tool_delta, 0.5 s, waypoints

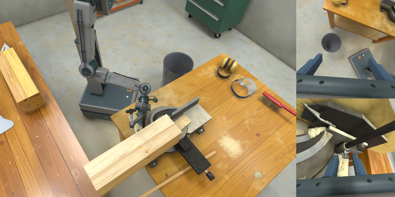R 0 1146 608, -9 51 -86, -54 -74 -39, 32. L 180 641 1570, 22 91 -34, -66 -12 -75, 110. Camera 1962, 3 82 57, 100 -4 0

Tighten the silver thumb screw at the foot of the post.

R500500510500500500499 L500500500500500500500
